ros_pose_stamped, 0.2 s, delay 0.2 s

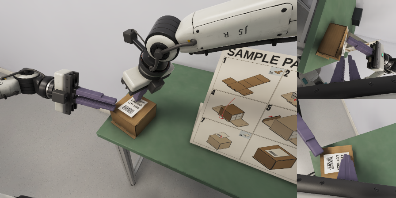R 471 138 83, 26 34 -90, 79 -62 0, 0. L 407 202 97, 8 -97 -22, 39 -17 91, 12. Base. Head 14 46. Camera 148 19 427, 67 17 -72, 24 -97 0
right_pose: {position: {x: 0.4709, y: 0.1382, z: 0.0833}, orientation: {x: -0.877, y: -0.427, z: -0.197, w: 0.097}}
right_gripper: {position: 0.0000}
left_pose: {position: {x: 0.4072, y: 0.2018, z: 0.0973}, orientation: {x: 0.759, y: 0.179, z: -0.095, w: 0.619}}
left_gripper: {position: 0.0124}
base: {forward: 0.0000, left: 0.0000, turn_left: 0.000}
head: {pan: 0.243, tilt: 0.804}

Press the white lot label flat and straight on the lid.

right_pose: {position: {x: 0.4709, y: 0.1382, z: 0.0794}, orientation: {x: -0.877, y: -0.428, z: -0.195, w: 0.097}}
right_gripper: {position: 0.0004}
left_pose: {position: {x: 0.4077, y: 0.2406, z: 0.1275}, orientation: {x: 0.759, y: 0.179, z: -0.094, w: 0.619}}
left_gripper: {position: 0.0504}
